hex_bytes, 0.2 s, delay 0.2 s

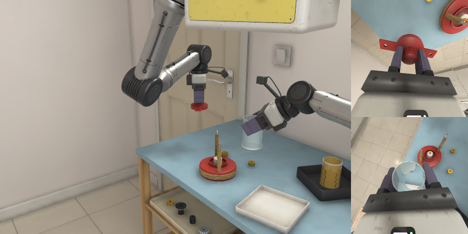R 215 362 943, -74 57 35, 43 0 90, 57. L 84 375 1281, 0 100 0, -9 0 -100, 32. Base. Camera 598, -1 33 94, 100 3 0

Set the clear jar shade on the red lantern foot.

9189649548D77FF76C6E3800800800800800800BDB800800800
